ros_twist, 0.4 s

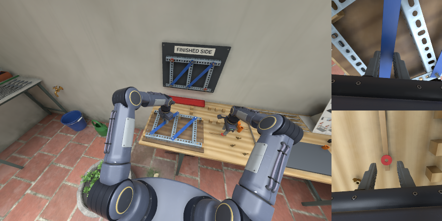R 604 -339 856, 0 0 -100, 100 -1 0, 38. L 584 125 888, -1 0 -100, -56 -83 0, 24. Base. Camera 53 15 1594, 67 14 -73, 20 -98 0

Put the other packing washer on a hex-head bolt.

right_twist: {linear: {x: -0.002, y: -0.004, z: -0.077}, angular: {x: 0.01, y: 0.00, z: 0.00}}
right_gripper: {position: 0.000}
left_twist: {linear: {x: 0.000, y: -0.001, z: -0.028}, angular: {x: 0.00, y: 0.00, z: 0.00}}
left_gripper: {position: 0.000}
cmd_vel: {linear: {x: 0.000, y: 0.000}, angular: {z: 0.000}}
